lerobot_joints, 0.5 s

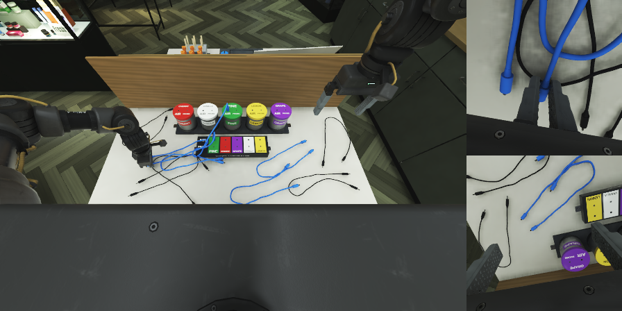R joints -37 144 39 126 -55 25 169, 432 -301 371, 0 0 -100, 0 100 0, 110. L joints 75 47 -116 99 -65 -19 -112, 423 398 18, -4 16 -99, -97 -26 0, 12. Torso joints 832. Base. Head 0 63. Camera 114 0 708, 46 0 -89, 0 -100 0
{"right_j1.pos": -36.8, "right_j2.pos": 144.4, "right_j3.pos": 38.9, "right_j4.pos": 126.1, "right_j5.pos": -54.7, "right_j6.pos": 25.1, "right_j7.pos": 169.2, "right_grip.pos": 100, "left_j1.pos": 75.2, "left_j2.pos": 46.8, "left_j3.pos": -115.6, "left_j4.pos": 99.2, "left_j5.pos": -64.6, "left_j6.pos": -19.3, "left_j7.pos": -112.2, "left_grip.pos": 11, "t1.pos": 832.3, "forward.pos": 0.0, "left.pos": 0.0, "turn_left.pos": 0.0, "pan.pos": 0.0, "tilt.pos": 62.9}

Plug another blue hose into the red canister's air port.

{"right_j1.pos": -36.8, "right_j2.pos": 144.4, "right_j3.pos": 38.9, "right_j4.pos": 126.2, "right_j5.pos": -54.7, "right_j6.pos": 25.0, "right_j7.pos": 169.3, "right_grip.pos": 100, "left_j1.pos": 79.9, "left_j2.pos": 50.1, "left_j3.pos": -113.1, "left_j4.pos": 103.4, "left_j5.pos": -67.0, "left_j6.pos": -16.4, "left_j7.pos": -111.2, "left_grip.pos": 0, "t1.pos": 832.3, "forward.pos": 0.0, "left.pos": 0.0, "turn_left.pos": 0.0, "pan.pos": 0.0, "tilt.pos": 62.8}
